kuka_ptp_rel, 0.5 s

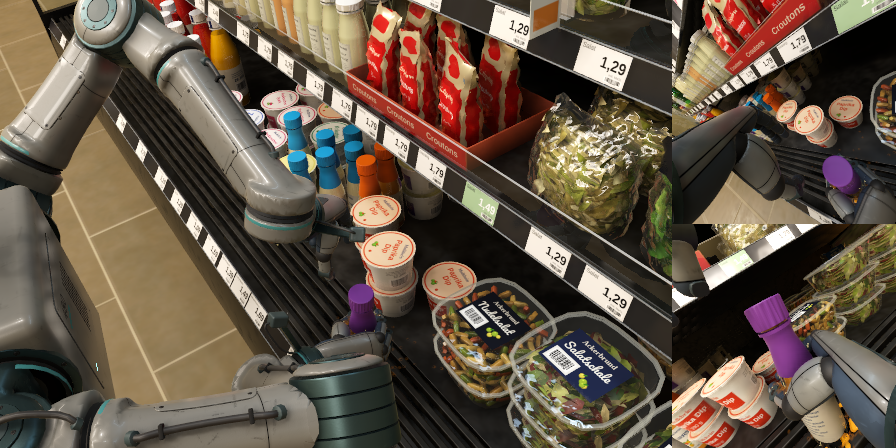R joints 89 17 43 114 -45 104 -3, 506 39 370, 62 72 -30, 76 -65 3, 3, tips 20 30 119, 19 51 119, 3 47 121, -12 53 119, -29 62 108. L joints 130 16 58 113 57 111 -80, 468 60 509, 2 8 -100, -62 -78 -7, 58, tips 15 -11 122, 24 -84 123, 7 -84 123, -8 -32 78, -18 -32 70. Torso joints 318. Camera 269 -617 1151, 22 74 -64, 91 -40 -14

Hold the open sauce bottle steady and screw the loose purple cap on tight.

R: PTP_REL {A1 0.71, A2 -2.56, A3 0.62, A4 -0.90, A5 3.98, A6 0.40, A7 -5.54}
R: GRIP(0.0)
R: SET_little({little_x -0.3, little_y 1.0, little_z 0.0})
L: PTP_REL {A1 8.19, A2 24.41, A3 -8.49, A4 15.18, A5 -7.75, A6 -3.65, A7 1.42}
L: GRIP(58.3)
